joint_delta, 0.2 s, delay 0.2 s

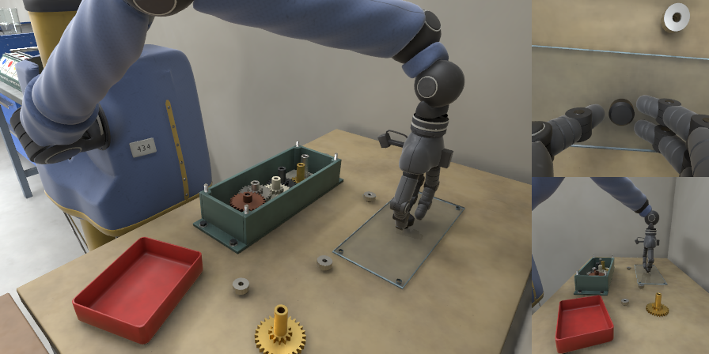R joints 129 -2 -122 79 -66 44 79, 805 152 861, 0 -1 -100, -1 100 -1, 34, tips 0 -29 176, 15 27 178, -15 27 178. Torso joints 352. Base. Camera 1000 -501 1283, -58 65 -48, 74 67 0

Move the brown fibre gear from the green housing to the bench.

R559521509519472546482491t500506499i500495499m500494500 B500500500
